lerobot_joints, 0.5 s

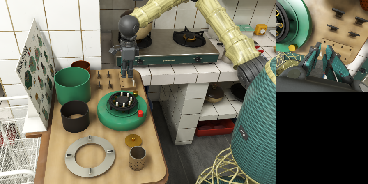R joints 150 62 36 118 -67 -81 41, 607 -384 114, 0 1 -100, 0 -100 -1, 17. Torso joints 499. Camera 756 587 800, -16 -76 -63, -98 16 6
{"j1.pos": 150.3, "j2.pos": 62.5, "j3.pos": 35.6, "j4.pos": 117.6, "j5.pos": -67.3, "j6.pos": -81.3, "j7.pos": 41.2, "grip.pos": 15, "t1.pos": 499.3}

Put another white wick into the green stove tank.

{"j1.pos": 151.8, "j2.pos": 69.1, "j3.pos": 30.9, "j4.pos": 119.4, "j5.pos": -73.2, "j6.pos": -82.2, "j7.pos": 38.9, "grip.pos": 15, "t1.pos": 499.6}
